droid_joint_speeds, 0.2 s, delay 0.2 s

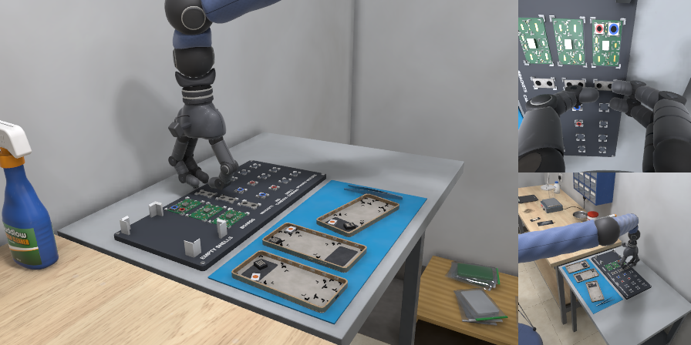R joints 101 12 -121 67 -68 21 138, 945 -65 29, -1 -1 -100, 99 15 -1, 17, tips 0 -20 158, 15 20 160, -15 19 160. Torso joints 690. Base. Camera 231 508 407, 65 -67 -36, -73 -69 -4

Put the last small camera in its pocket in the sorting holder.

[0.14, -0.16, -0.25, 0.02, 0.22, 0.21, -1.10, 0.93, 0.000, 0.022, 0.004, 0.000, -0.025, 0.004, 0.000, -0.026, 0.005, -0.001, 0.000, 0.000, 0.00]
